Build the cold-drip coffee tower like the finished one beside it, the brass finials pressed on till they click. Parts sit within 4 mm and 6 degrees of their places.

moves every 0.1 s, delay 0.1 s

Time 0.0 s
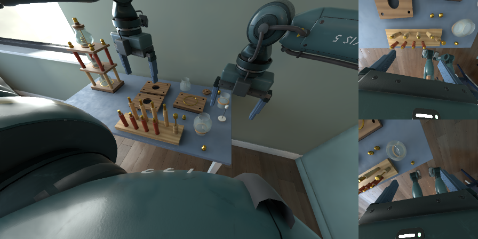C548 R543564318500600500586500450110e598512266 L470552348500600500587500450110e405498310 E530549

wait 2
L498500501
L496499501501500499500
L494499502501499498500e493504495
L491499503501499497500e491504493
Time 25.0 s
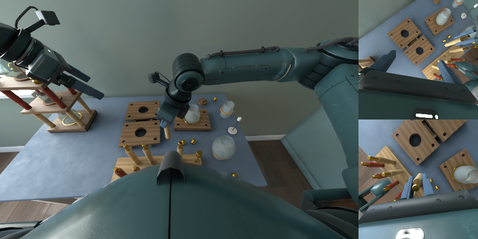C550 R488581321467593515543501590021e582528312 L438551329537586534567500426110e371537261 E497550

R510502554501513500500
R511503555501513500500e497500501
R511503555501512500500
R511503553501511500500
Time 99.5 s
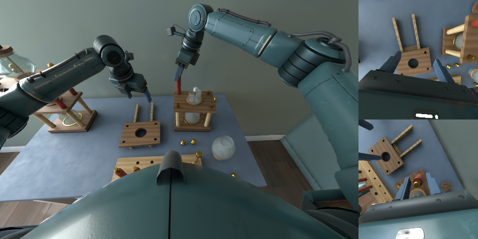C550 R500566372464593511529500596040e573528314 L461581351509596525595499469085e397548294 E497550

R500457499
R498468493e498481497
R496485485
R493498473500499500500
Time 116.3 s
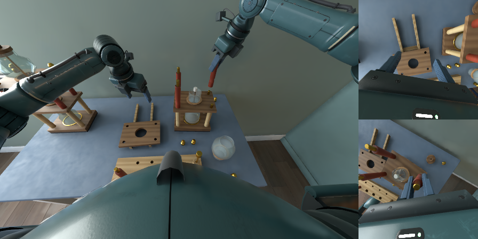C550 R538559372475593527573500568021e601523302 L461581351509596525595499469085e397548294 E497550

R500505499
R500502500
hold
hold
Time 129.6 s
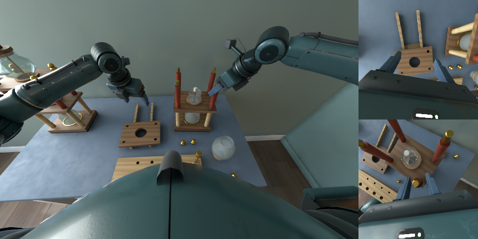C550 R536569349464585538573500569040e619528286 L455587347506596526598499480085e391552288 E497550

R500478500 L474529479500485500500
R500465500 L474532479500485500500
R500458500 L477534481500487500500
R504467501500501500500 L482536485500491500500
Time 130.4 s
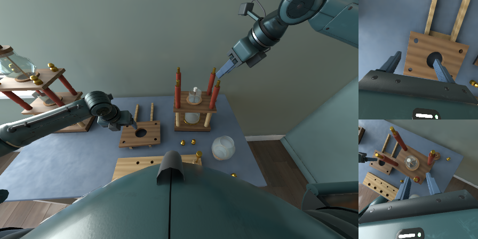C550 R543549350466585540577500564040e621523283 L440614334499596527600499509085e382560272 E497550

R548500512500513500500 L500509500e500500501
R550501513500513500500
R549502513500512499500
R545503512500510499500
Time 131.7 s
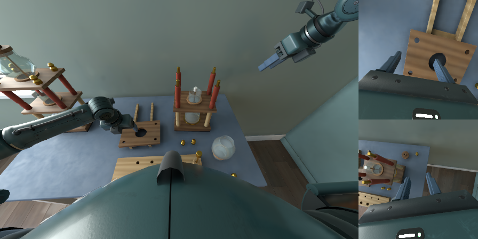C550 R583550359479585548592501538040e629526270 L440617334499596527600499509085e382560273 E497550

L501522500
L501519499
L500510500
hold
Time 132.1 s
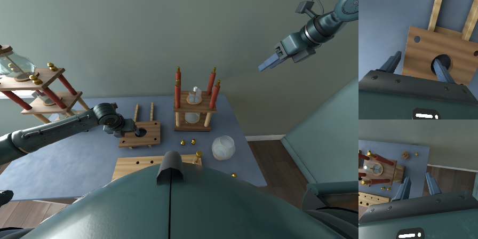C550 R583550359480585548592501538040e629526270 L440624334499596527600499509085e383563272 E497550

L500501500
hold
hold
L500500500500500500474
hold
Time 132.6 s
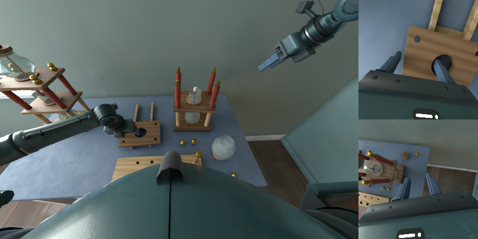C550 R583550359479585548592500538040e629526270 L440625334499596527600499509080e383563272 E497550

hold
L500499501
hold
hold
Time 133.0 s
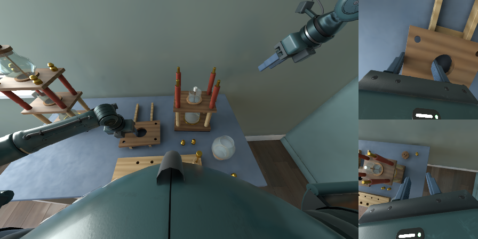C550 R583550359479585548592501538040e629526270 L440625334499596527600499509066e383563272 E497550

L500498500
L500489500500500500504
L500478500
L500467501
L500459502
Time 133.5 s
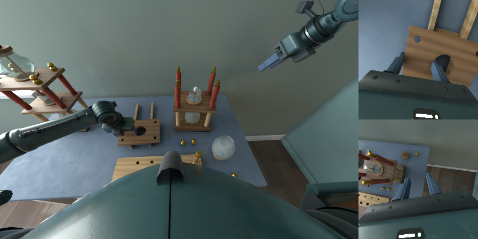C550 R583550359479585548592500538040e629526270 L440618334498596527600499509066e382560273 E497550

L501452504
L502448507e500482510
L503448511e504480515
L504448515
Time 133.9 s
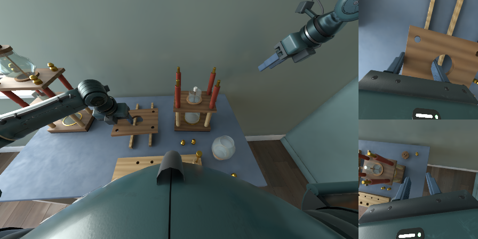C550 R583550359479585548592500538040e629526270 L440597337498596527600499509066e382552277 E497550

L507450517
L509451520500501500500
L511453522
L514454524500501499500
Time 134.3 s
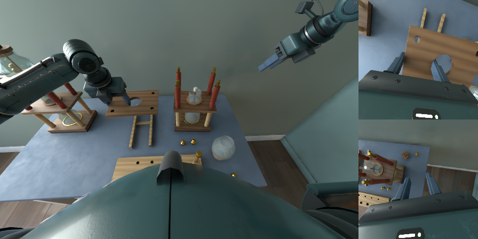C550 R583550359480585548592500538040e629527270 L443576344498596527600500508066e389545287 E497550

L519458526501502499500e524473526
L524461526501502500500e525466525
L530463525501502500500e530470524
L535468523501502500500e534470522
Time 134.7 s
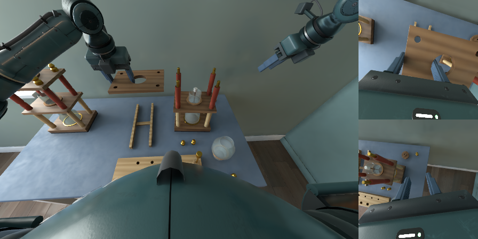C550 R583550359480585548592500538040e629526270 L453558355499596527600500505066e401533298 E497550

L540472520501503499500e537471520
L544478516501503499500e541480519
L549484511501503499500e541485516
L552490505501503500500
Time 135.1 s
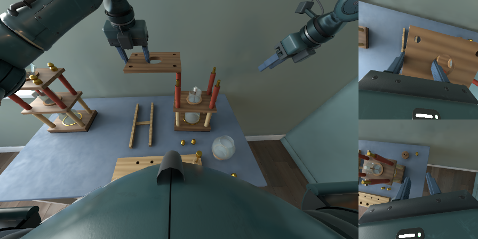C550 R583550359480585548592500538040e629526270 L471547363500596527600500501066e418523306 E497550

L553495499500503500500
L552500495500502499500
L549505493501502499500
L543510491
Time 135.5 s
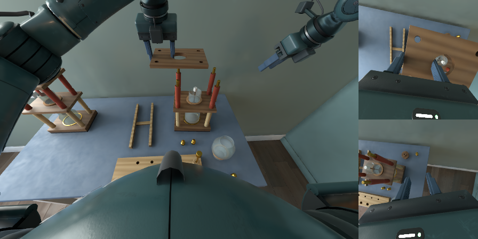C550 R583550359480585548592500538040e629527270 L494545362501596527600500498066e436521310 E497550

L531512492
L519513494
L508512497
L502510499
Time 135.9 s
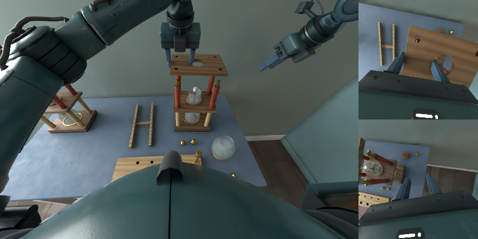C550 R583550359480585548592500538040e629527270 L505551358501596528600500497066e442524311 E497550

L500507500
L500504500
hold
hold
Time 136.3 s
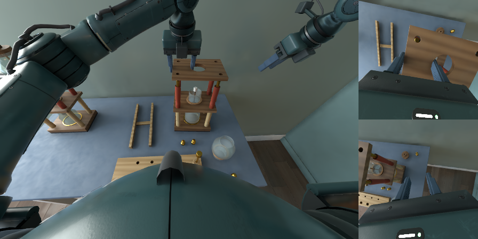C550 R583550359479585548592501538040e629527270 L506554358501596528600500497066e441525311 E497550

hold
L500501499
L500503499499501499500e498499500
L500505500
L499505500
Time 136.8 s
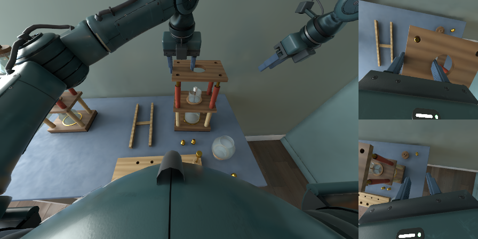C550 R583550359480585548592501538040e629526270 L506555358502596527600499496066e441525311 E497550

L500505499
L500505500
L500505500
L500505500
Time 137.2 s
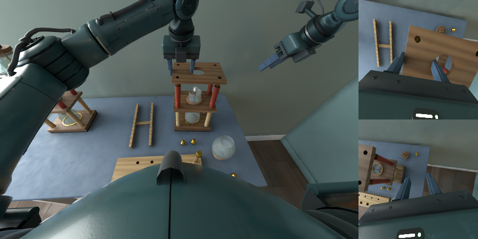C550 R583550359479585548592501538040e629526270 L505558358502596527600499496066e440527311 E497550

L500505500
L500505500
L500505500
L500505500
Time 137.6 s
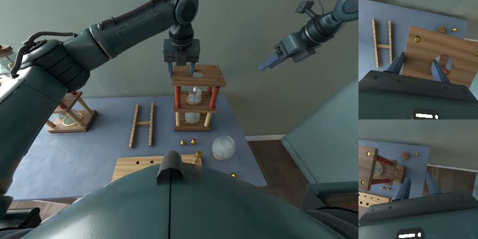C550 R583550359479585548592501538040e629526270 L506560358502596527600499496066e440528311 E497550

L500505500
L500505500
L500505500
L500503500
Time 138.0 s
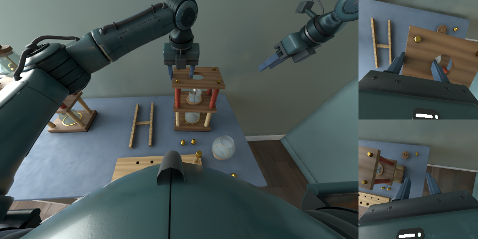C550 R583550359479585548592501538040e629526270 L506562358502596527600499496066e439529311 E497550

hold
hold
L500501500500500500519
L500500500
hold
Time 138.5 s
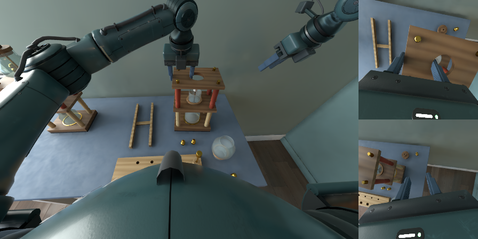C550 R583550359479585548592500538040e629526270 L505562358502596527600499496074e439529311 E497550

L500496500
L500486500
L500477499
L499478494
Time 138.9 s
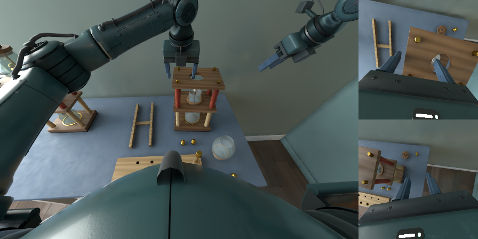C550 R583550359480585548592501538040e629526270 L505558358502596527600499496085e440528311 E497550

L498483487501501500500
L495487475502504500500e484493498
L493491465502506500500e476490496
L493499460502507500500e474491495
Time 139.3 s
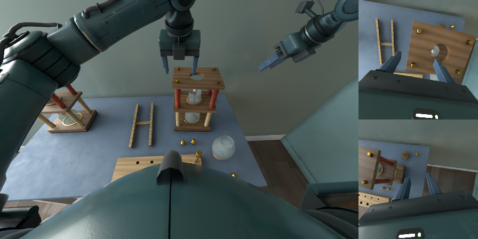C550 R583550359479585548592501538040e629526270 L503551348503596529600499491085e434523310 E497550

L495508460502507500500e478500496
L499519463501508500500e481508497
L501529467501508500500
L504538473501507500500
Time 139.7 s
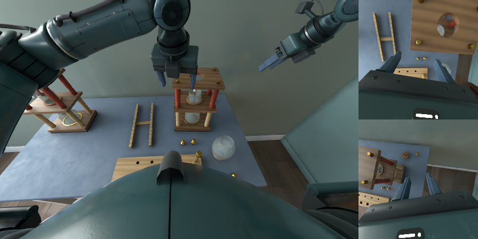C550 R583550359479585548592501538040e629527270 L502559332507595532598500479085e425525309 E497550

L506544479501506499500
L507547484501505499500
L507548488501504500500
L507548492501503500500
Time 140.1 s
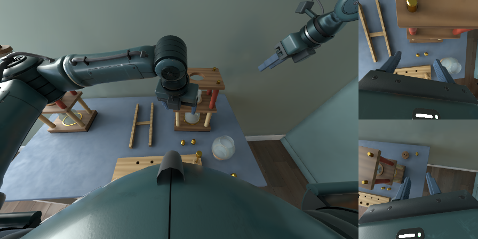C550 R583550359479585548592501538040e629527270 L504576325510594533596500473085e424534309 E497550

L507549494
L505550495
L504550496
L503546498
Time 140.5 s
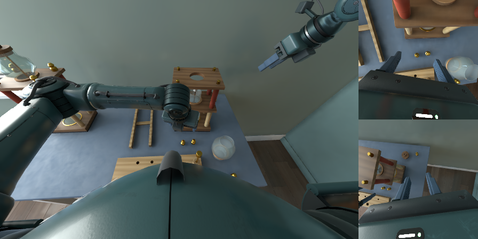C550 R583550359480585548592500538040e629526270 L507601323510594533596500471085e426549308 E497550

L502542499
L501533499
L501524500
L501515500
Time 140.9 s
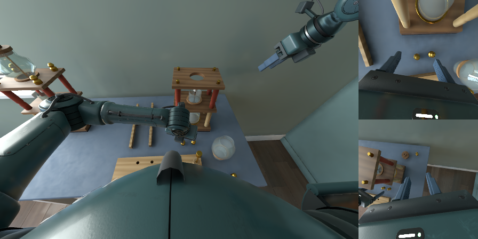C550 R583550359480585548592500538040e629527270 L508615323511594533596499471085e427558306 E497550

L500508500
hold
hold
hold
L500512500500501500460
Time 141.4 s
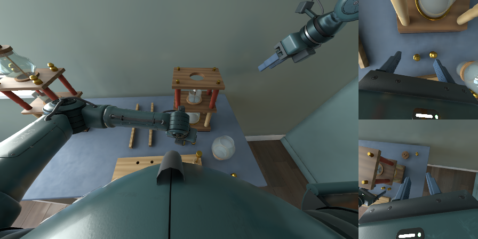C550 R583550359479585548592500538040e629527270 L508618323511594533596499471085e427559306 E497550

L500522500500501500460
L499519500500500500460
L500509500500500500465
L500504500500500500500
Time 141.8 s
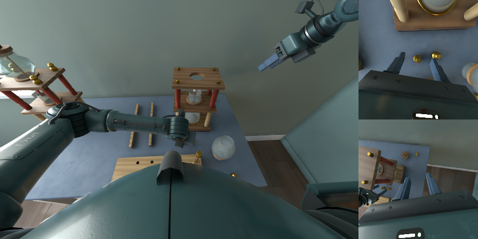C550 R583550359480585548592501538040e629526270 L508624323511594533596499470057e427562304 E497550

L500501500
hold
hold
L500500500500500500478
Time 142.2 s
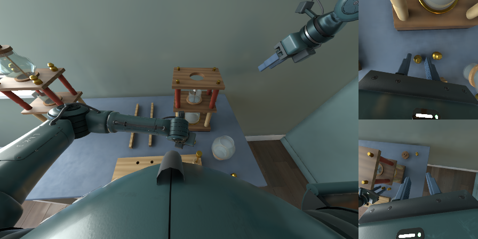C550 R583550359479585548592500538040e629527270 L508625323511594533595499470036e427563304 E497550

hold
hold
hold
L500498500
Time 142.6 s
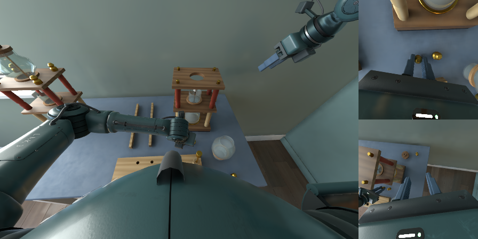C550 R583550359479585548592501538040e629527270 L508625323511594533595499470018e427563304 E497550

L500490500
L500479500
L500469500e498482506
L499460501
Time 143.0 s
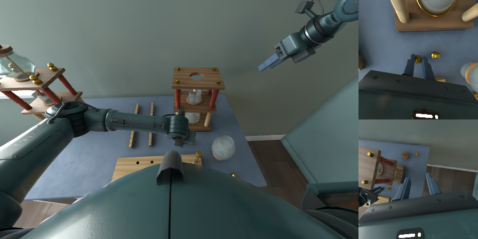C550 R583550359479585548592501538040e629527270 L508619323511594533595499470018e427558306 E497550

L498454500
L498451501
L497449502
L495448503e497471504
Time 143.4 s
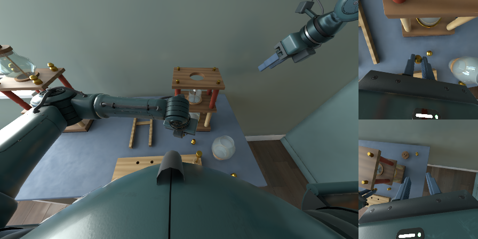C550 R583550359479585548592501538040e629527270 L507598323511594533595499470018e425548308 E497550

L494450505e497469503
L494450507
L494451511
L494451515
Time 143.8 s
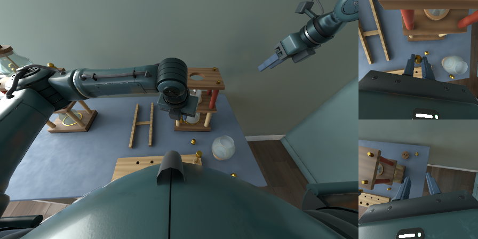C550 R583550359479585548592501538040e629527270 L504579324511594533595500470018e424538309 E497550

L495454520
L495455525
L497460529
L498463530501499500500
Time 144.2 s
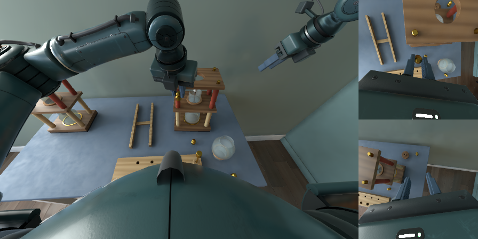C550 R583550359480585548592500538040e629527270 L502556334511594533595500470018e425526309 E497550

L499472527
L500480522
L500491515
L500501508
